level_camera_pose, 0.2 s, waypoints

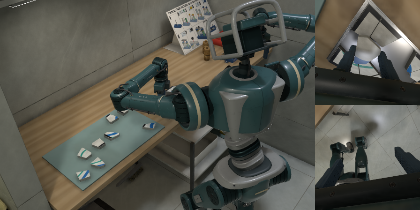R 415 768 1378, 0 100 0, 93 0 37, 110. L -35 985 1389, 0 100 0, 26 0 96, 48. Base. Camera 1033, -3 59 81, 100 6 0
R604692595500600500593500537110 L491746597500600500526500596048 B500500500

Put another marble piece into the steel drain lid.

R604692594 L493747598500600500526500597042 B499500500
